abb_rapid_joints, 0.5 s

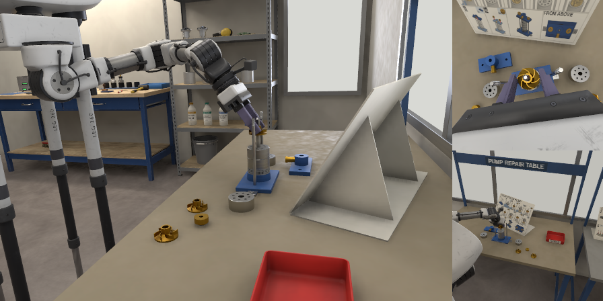R joints -85 101 89 116 -71 -66 121, 754 241 150, 54 20 -82, 35 -94 0, 45. Torso joints 651. Base. Camera 1200 -474 322, -59 76 -26, 80 60 -5
MoveAbsJ [-84.9,100.7,88.7,115.6,-70.9,-65.8,121.5], vmax, fine, tool0;
g_MoveTo 45.0;
Set_torso [650.6];
Set_base [0.0,0.0,0.0];

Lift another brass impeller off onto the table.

MoveAbsJ [-90.7,106.5,78.7,115.1,-81.0,-71.8,123.2], vmax, fine, tool0;
g_MoveTo 34.4;
Set_base [-0.2,0.0,0.0];
